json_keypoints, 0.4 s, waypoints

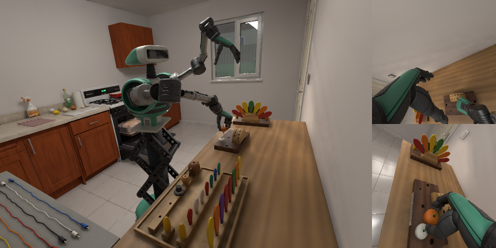R 472 -22 996, -1 -1 -100, 74 67 -1, 34, tips 16 20 124, 24 70 125, 6 69 125, -10 42 56, -22 42 51. L 491 -40 1393, 0 0 -100, -100 0 0, 96, tips 15 12 123, 21 -106 124, 4 -106 125, -13 -107 122, -28 -104 102. Base. Camera 512 -1071 1402, -25 91 -33, 97 23 -8
{"right": {"points": [473.0, -20.4, 1116.2, 452.2, -39.6, 996.6, 491.9, -3.5, 995.9], "thumb": [15.8, 20.4, 124.2], "index": [24.1, 69.5, 125.5], "middle": [6.2, 68.7, 125.0], "ring": [-9.8, 42.3, 56.1], "little": [-22.0, 41.7, 50.8]}, "left": {"points": [490.9, -39.7, 1513.2, 432.6, -40.0, 1393.4, 548.6, -40.0, 1393.1], "thumb": [15.1, 12.0, 123.1], "index": [21.1, -105.7, 124.2], "middle": [4.0, -106.2, 125.3], "ring": [-12.5, -106.9, 121.6], "little": [-28.1, -104.4, 102.2]}, "base": [0.0, 0.0, 0.000]}

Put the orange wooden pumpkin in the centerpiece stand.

{"right": {"points": [502.0, 69.8, 1096.1, 488.9, 55.9, 976.0, 516.9, 83.6, 976.2], "thumb": [16.6, 37.4, 120.4], "index": [22.8, 60.3, 123.4], "middle": [6.0, 61.3, 122.5], "ring": [-9.9, 41.7, 56.7], "little": [-21.6, 41.7, 50.7]}, "left": {"points": [490.7, -40.4, 1513.0, 432.5, -40.6, 1393.1, 548.5, -40.4, 1392.9]}, "base": [0.1, 0.0, 0.000]}
